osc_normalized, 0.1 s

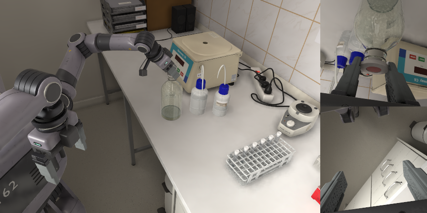R 274 44 314, 0 1 -100, 0 100 1, 94. L 334 629 234, 37 47 -80, -79 61 0, 42. Camera 611 -214 778, -28 72 -64, 93 37 0

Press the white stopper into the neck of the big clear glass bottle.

[0.000, 0.000, 0.000, 0.000, 0.000, 0.000, -1.00, 0.000, 0.000, 0.000, 0.000, 0.000, 0.000, 0.32]
